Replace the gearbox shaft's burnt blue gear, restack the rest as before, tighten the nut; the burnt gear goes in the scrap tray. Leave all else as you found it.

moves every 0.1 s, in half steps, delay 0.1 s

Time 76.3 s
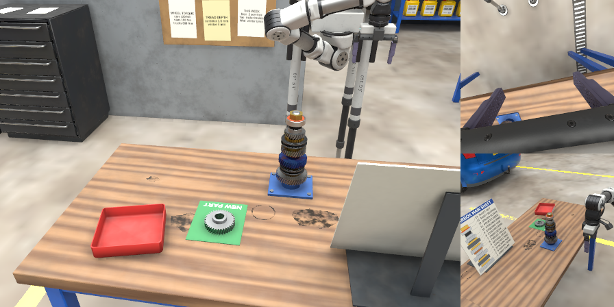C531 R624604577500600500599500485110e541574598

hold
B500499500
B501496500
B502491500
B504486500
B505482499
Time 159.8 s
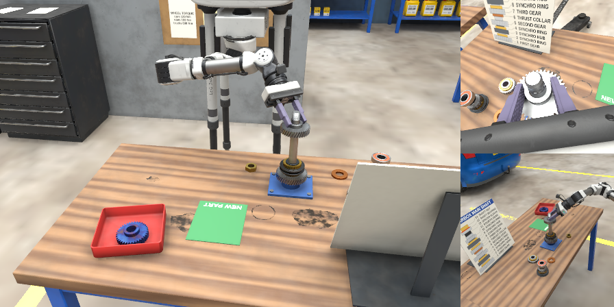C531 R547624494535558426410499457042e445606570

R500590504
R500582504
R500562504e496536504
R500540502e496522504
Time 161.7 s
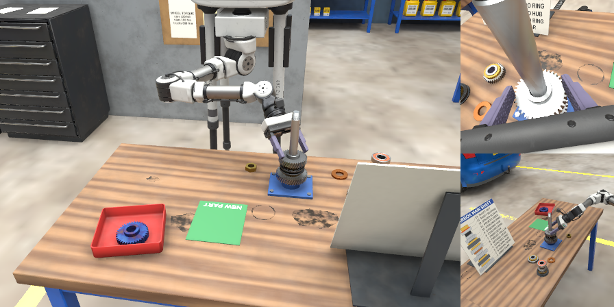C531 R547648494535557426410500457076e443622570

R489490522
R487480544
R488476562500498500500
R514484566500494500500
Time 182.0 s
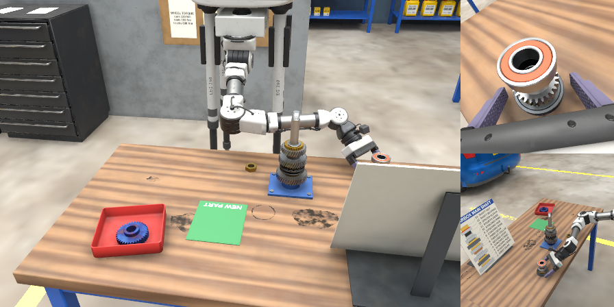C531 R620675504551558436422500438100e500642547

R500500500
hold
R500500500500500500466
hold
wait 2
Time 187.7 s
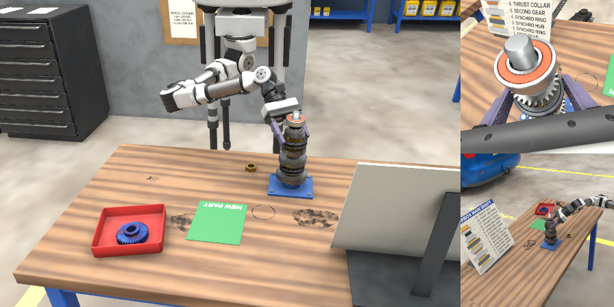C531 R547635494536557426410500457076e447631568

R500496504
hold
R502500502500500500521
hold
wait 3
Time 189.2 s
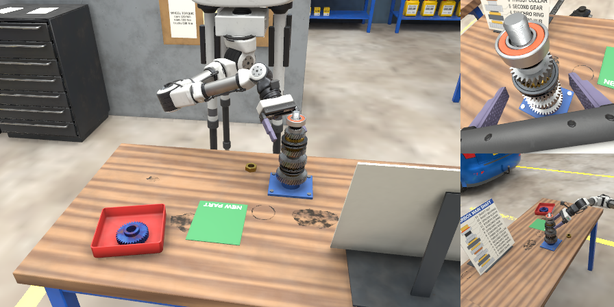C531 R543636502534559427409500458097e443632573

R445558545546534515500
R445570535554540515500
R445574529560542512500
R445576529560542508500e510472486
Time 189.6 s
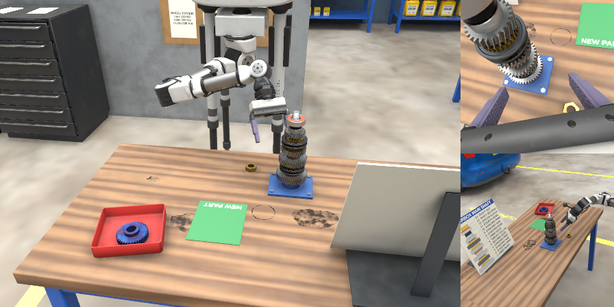C531 R532646512513580442402501479097e442628572

R447574529560542504500e498468496
R449568529556540501500e494470502
R457558525548536497500e492478506
R466546519538528495500
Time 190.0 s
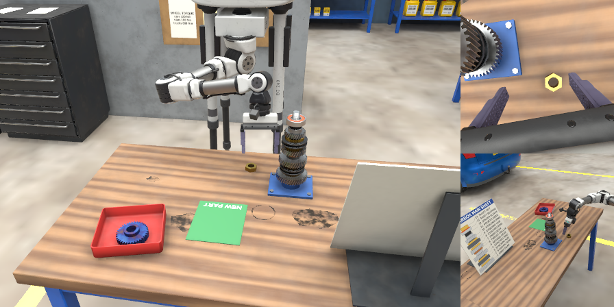C531 R521661518499597478400501509097e443623571

R476532513526520495500
R486520510518512496500
hold
R498502502
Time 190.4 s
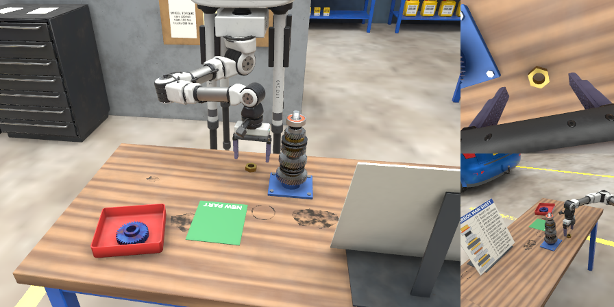C531 R516669521500600499403501524097e442624572

hold
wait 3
R500502498
hold
hold
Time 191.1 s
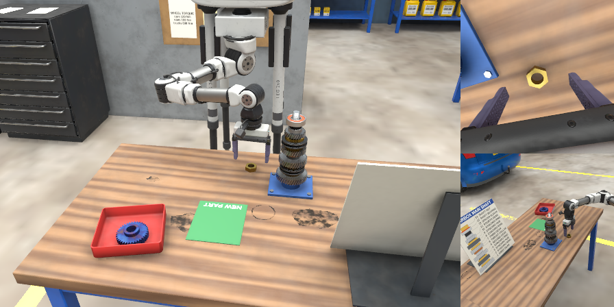C531 R515669522500600500403500525097e442624572

hold
R500516500500500500461
R500534500
R500544500
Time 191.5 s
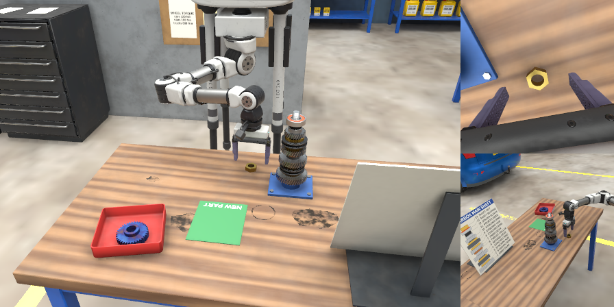C531 R515671521500600500403500525097e442624572

R500540500
R500526500
hold
hold
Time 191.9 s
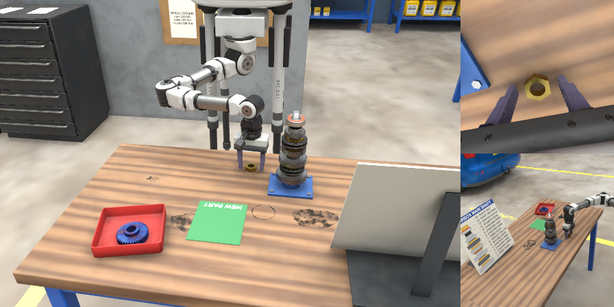C531 R515678521500600500403500525058e442628573

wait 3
R500500500500500500460
R500500500500500500460
R500500500500500500460
hold
R500500500500500500460
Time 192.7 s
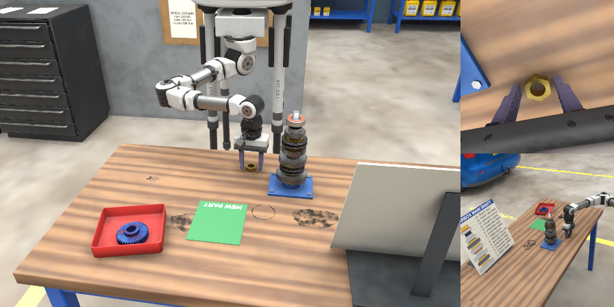C531 R515678521500600500403500525046e442628573

R500500500500500500461
hold
hold
R500494500
R500480500
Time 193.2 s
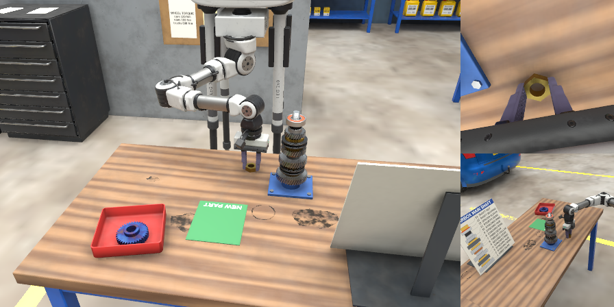C531 R515678521500600500403500525035e442628573

R500456498500496500500
R502428498500490500500
R506402494500472500500e506424486
R512388488500450500500e516406484
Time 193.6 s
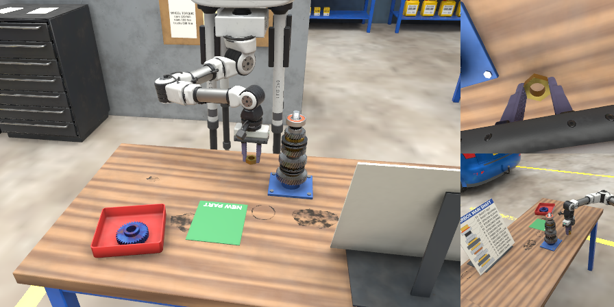C531 R516667521500600500402500520035e442624572

R518388482500428500500e522396485
R522402481502414500500e528420483
R525410479500406500500e534418485
R527416479500404500500e534436485
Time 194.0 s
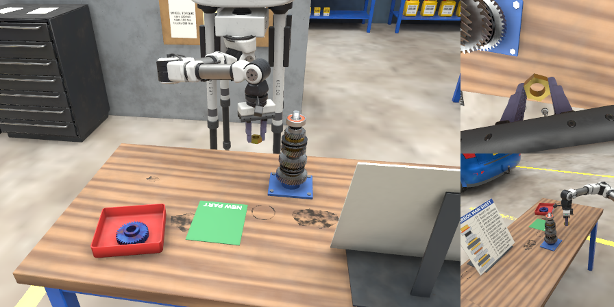C531 R520646518500600500405500467035e446605569

R525416479500402500500e536432489
R525416479500402500500e538450485
R527414479500402500500e542462481
R527416479500402500500e545478475
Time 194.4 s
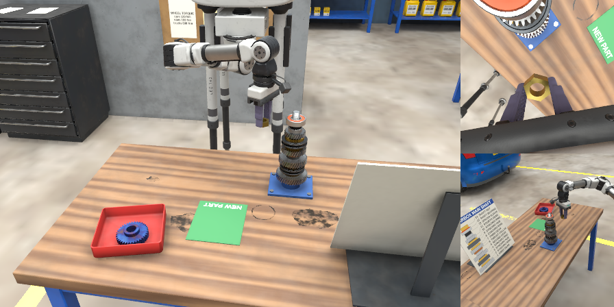C531 R525628513500600500448500415035e453591566

R527420479500402500500e546464481
R529430475500404500500e548460485
R535442471500404502500
R545460465500402500500
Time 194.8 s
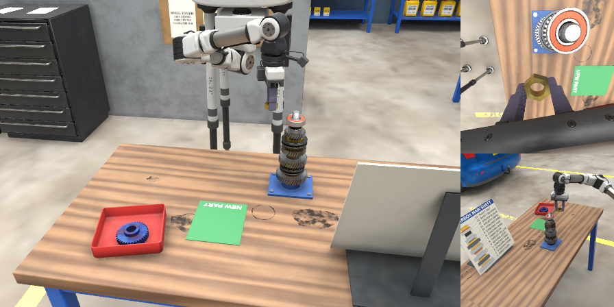C531 R531612509500600500514500401035e463585562

R549478461500402500500
R551490457500406500500
R549498459500416500500e565498476
R543500467500430500500e552486487
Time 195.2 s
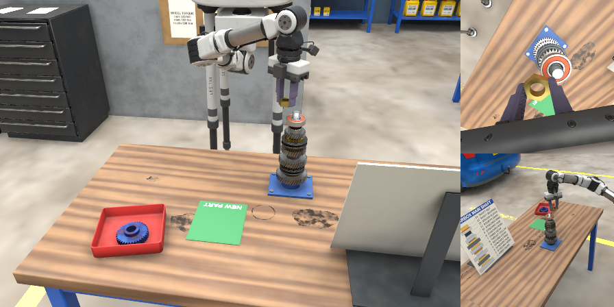C531 R541608500500600501573500432035e476585555

R531502477498450500500e536488493
R518504486498468500500
R508506492498484500500
R502504496
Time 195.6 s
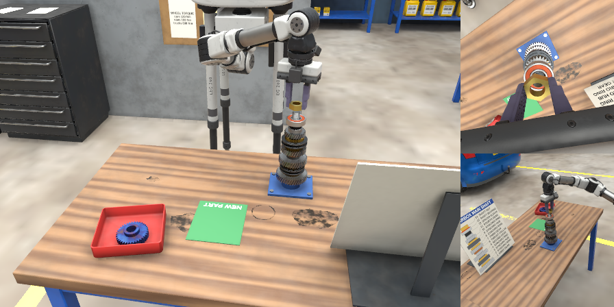C531 R547609496500600500591500459035e485583553

hold
hold
R500508500
R500514500
R500520500
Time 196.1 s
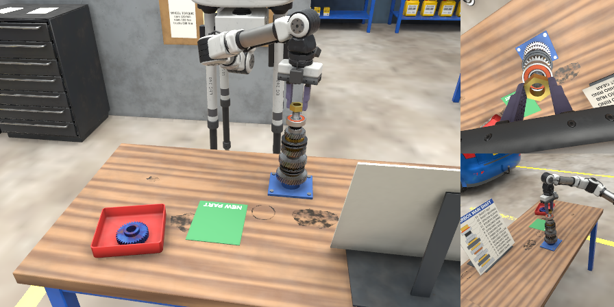C531 R547609496500600500591500459035e485584553

R500520500
R500518500
R500514500
hold
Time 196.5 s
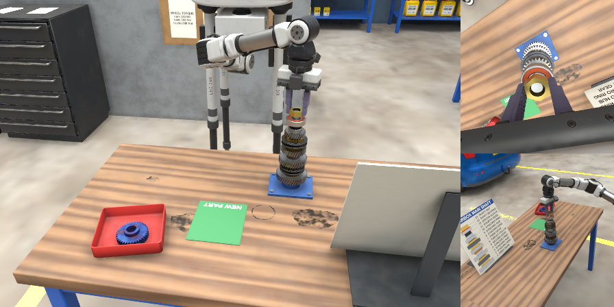C531 R547614496500600500591500459035e483586552

R502502500
hold
hold
R502502500500536500500
R500502500500574500500
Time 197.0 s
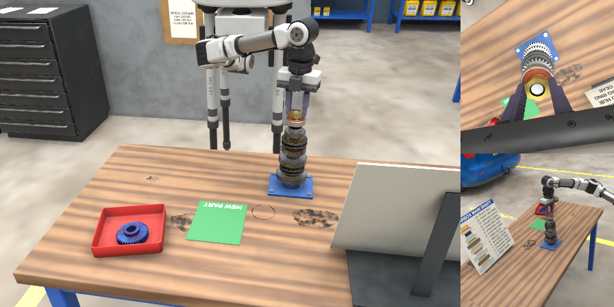C531 R547614496500600500591500459035e483586552

R500502500500600500500
R500502500500610500500
R500502500500616500500
R500502500500618500500
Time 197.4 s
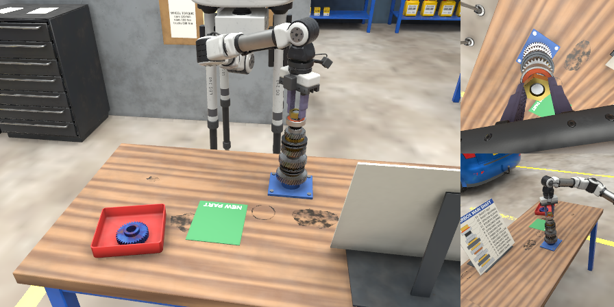C531 R547614496500600500550500413035e483584553

R500502500498618500500
R500502500498618500500
R500502500498618500500
R500500500498618500500
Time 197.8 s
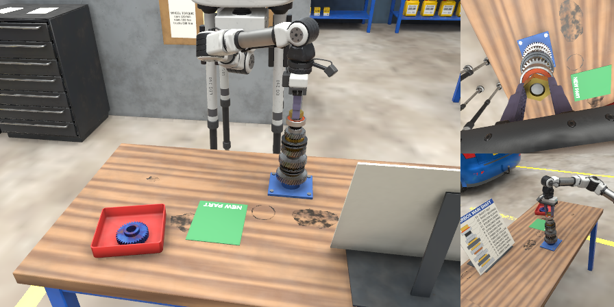C531 R547614496500600500469501405035e483580555

R500500500498616500500
R500500500498616502500e500486508
R500500502498618502500e500494502
R500500502498618502500
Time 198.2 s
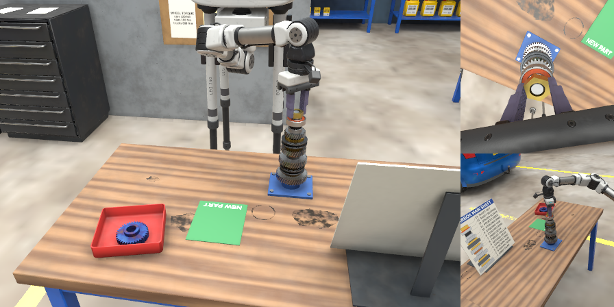C531 R547614496501600500409501458035e483577556

R500500502498618502500e500500500
R500500502500618502500
R502500502500616500500e502496502
R502500502500616500500e502502498
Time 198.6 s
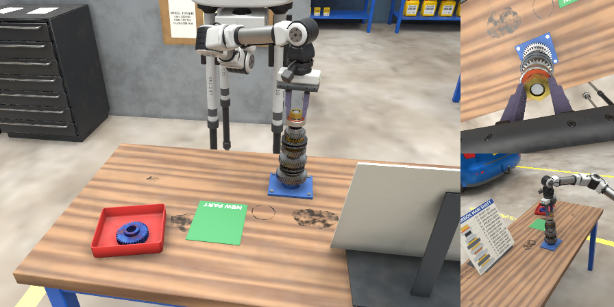C531 R547615496501600500408500539035e483576557

R502500502500616500500
R502500500500616500500e502502498
R502500500500608500500e500506496
R502500500500592500500
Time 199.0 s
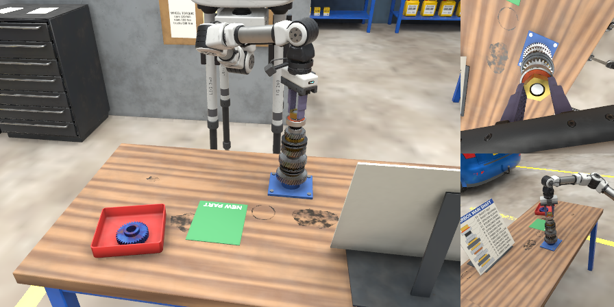C531 R547615496500600500466500594035e483576557

R502500500500558500500
hold
hold
hold
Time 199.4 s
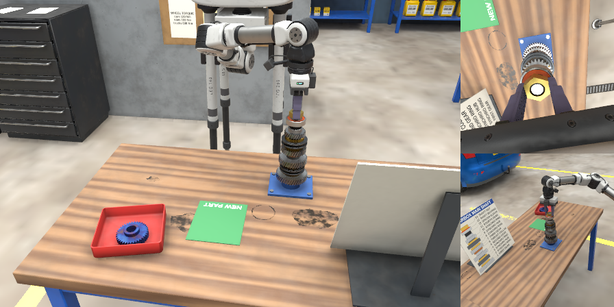C531 R547615496500600500510500599035e483576557

R502500500500500502515
hold
hold
hold
hold
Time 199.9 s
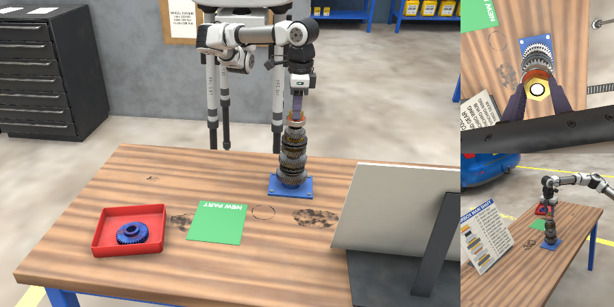C531 R547615496500600500510500599035e483576557

hold
R498500500500480500500
R500500500500444500500
R500500500500412500500
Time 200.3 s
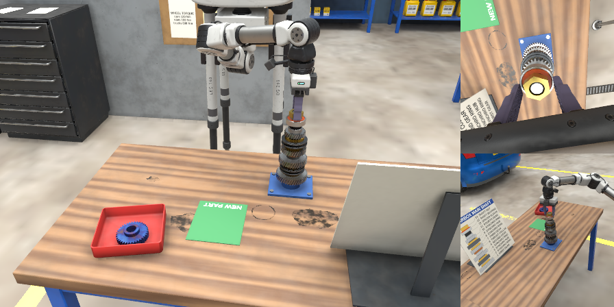C531 R547615496500600500506500600050e484576557

R500500500500394500500
R500500500502386500500
R500500500502382500500
R500500500500382500500
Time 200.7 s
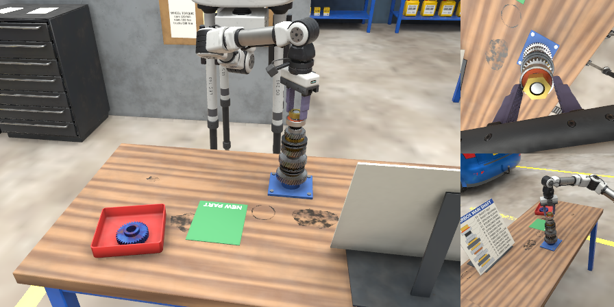C531 R547615496500600500440500580050e483579555

R500500500500382500500
R500500500500384500500
R500500500500384500500e502524488
R500500500500382500500
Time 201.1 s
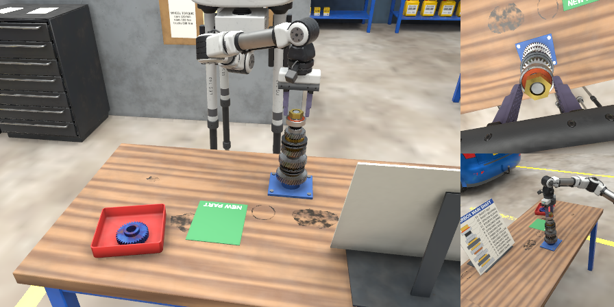C531 R547614496500600500400500510050e483583554

R500502500502382500500
R500500500502382500500
R502500500500384500500e502504498
R500500500500384500500e500494502
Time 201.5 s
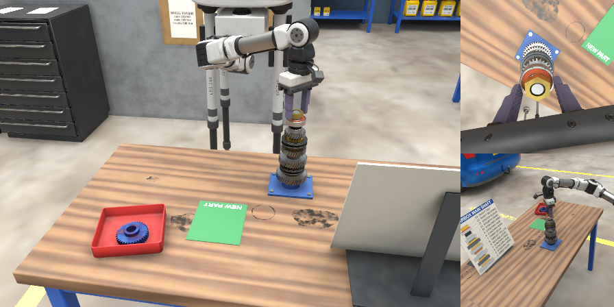C531 R547615496500600500426501433050e483587552

R500500500500382500500
R500500500500382500500
R500500500500382500500
R500500500502384500500e500490504
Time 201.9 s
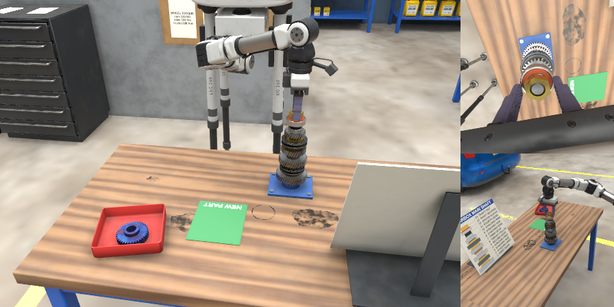C531 R547614496500600500500500400050e483587552

R500500500502384500500
R500500500500384500500
R500500500500382500500
R500500500500382500500e500490504
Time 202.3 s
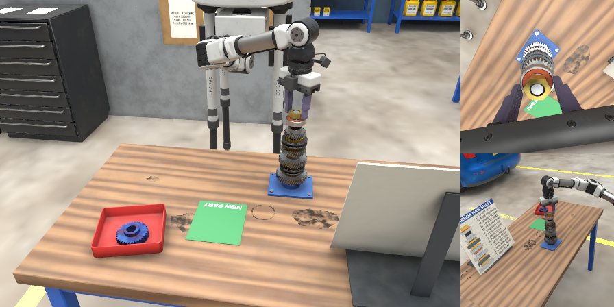C531 R547614496500600500573500432050e483587552

R500500500500382500500
R500498500500388500500
R500500500502396500500
R500500500500424502500
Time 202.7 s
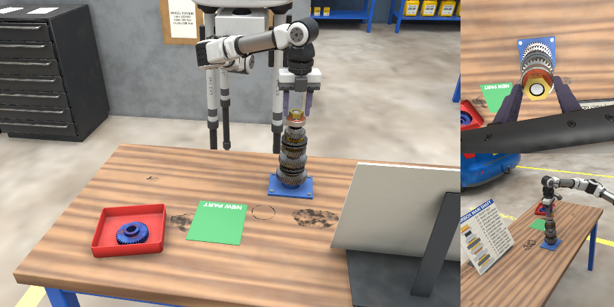C531 R547614496500600500600500508050e483587552

R500500500500462502500
R500500500500488500500
hold
hold
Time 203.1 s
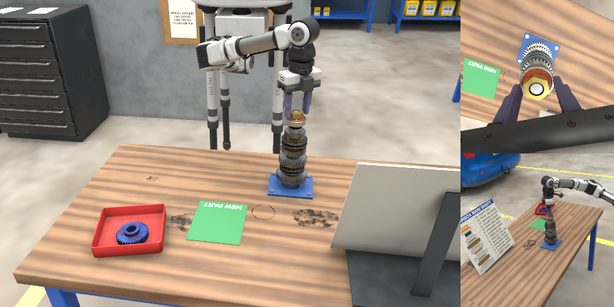C531 R547614496500600500591500542050e484588551

R500500502500502500460
R500500500500502500460
R500500500500500500460
hold
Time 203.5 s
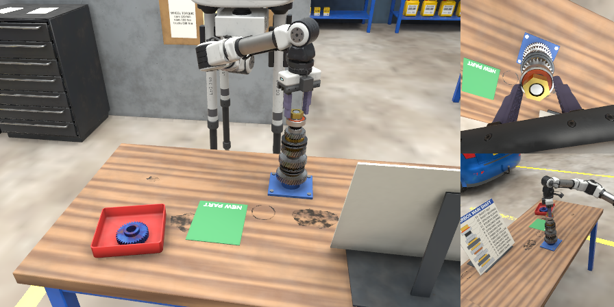C531 R547615496500600500591500541050e483588552

hold
R502500500500500500464
hold
hold
